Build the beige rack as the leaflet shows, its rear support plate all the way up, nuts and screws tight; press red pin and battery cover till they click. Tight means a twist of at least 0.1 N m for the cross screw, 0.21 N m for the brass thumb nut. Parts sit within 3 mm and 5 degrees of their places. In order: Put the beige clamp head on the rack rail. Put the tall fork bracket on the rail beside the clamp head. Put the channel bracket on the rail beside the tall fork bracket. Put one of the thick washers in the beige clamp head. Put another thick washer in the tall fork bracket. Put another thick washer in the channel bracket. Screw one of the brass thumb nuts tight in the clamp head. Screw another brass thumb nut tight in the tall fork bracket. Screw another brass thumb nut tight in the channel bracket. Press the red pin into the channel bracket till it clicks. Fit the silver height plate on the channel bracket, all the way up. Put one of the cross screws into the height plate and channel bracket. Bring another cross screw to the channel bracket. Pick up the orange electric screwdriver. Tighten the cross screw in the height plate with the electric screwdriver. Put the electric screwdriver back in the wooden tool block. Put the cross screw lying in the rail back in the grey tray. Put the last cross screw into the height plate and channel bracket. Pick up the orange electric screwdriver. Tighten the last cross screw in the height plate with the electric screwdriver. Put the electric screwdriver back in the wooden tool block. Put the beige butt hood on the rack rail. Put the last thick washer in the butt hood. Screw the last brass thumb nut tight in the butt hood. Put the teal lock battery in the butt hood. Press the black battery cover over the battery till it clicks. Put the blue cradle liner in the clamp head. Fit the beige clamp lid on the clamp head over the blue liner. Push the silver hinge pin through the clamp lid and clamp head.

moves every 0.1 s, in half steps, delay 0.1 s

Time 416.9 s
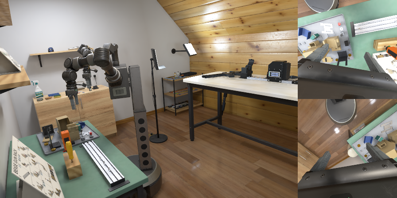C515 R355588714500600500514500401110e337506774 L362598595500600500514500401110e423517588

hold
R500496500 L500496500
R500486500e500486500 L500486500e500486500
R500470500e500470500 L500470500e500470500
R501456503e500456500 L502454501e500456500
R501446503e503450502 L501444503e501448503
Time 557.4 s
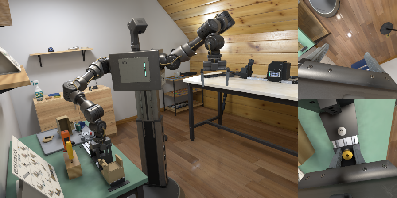C515 R420659513500600500584500554035e381559548 L582564518500600500597500475110e611483571

R516500458
R527500467
R525500494
R503500525e486496503
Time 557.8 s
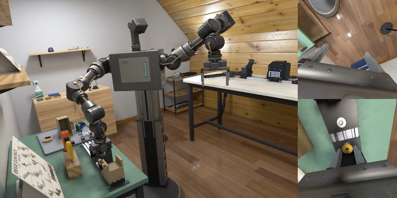C515 R423659508500600500584500554035e386560546 L582564518500600500597500475110e611483571

R482500541e463494510
R472500530
R477500507
R497498475
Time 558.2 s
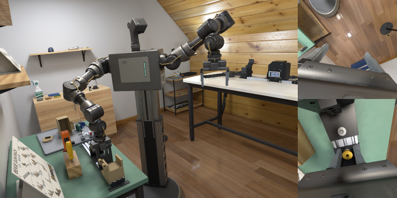C515 R420659513500600500584500554035e381559548 L581564518500600500597500475110e611483571

R515500460
R528500470
R522500495
R505500526
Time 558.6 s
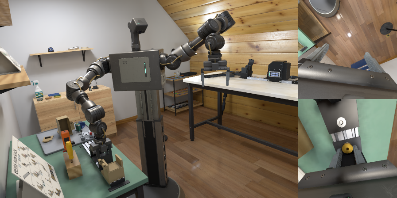C515 R423659508500600500584500554035e386559546 L582564518500600500597500475110e611483571

R482500541
R472500530
R477500507
R497498475
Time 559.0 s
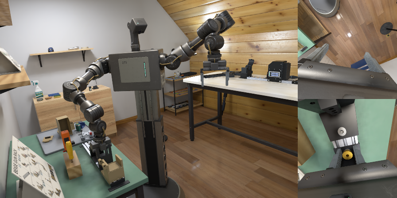C515 R420659514500600500584500554035e381559548 L582564518500600500597500475110e611483571

R516498458
R529500468
R523500493
R505500526
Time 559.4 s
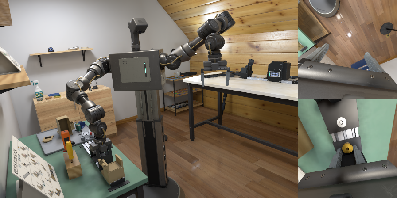C515 R423659508500600500584500554035e386559546 L582564518500600500597500475110e611483571

R482500541e459494513
R472500530
R476500509
R497498475
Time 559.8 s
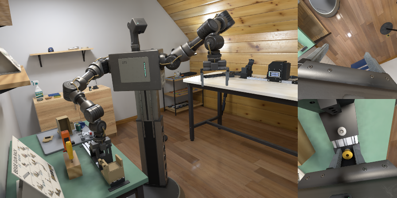C515 R420659513500600500584500554035e381559548 L581564518500600500597500475110e611483571

R515500460
R528500470
R522500495
R505500526
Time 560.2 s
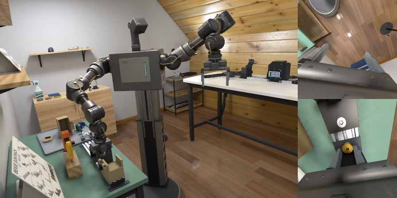C515 R423659508500600500584500554035e386559546 L582564518500600500597500475110e611483571

R484500542
R472500530
R477500507
R495498474
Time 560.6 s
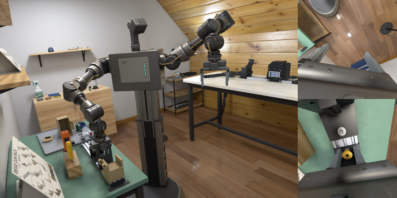C515 R420659513500600500584500554035e381559548 L581564518500600500597500475110e611483571

R516500458
R528500470
R523500493
R505500526
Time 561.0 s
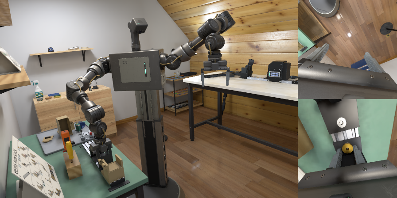C515 R423659508500600500584500554035e386560547 L582564518500600500597500475110e611483571

R482498541
R471498532e463492510
R477500507
R497500475
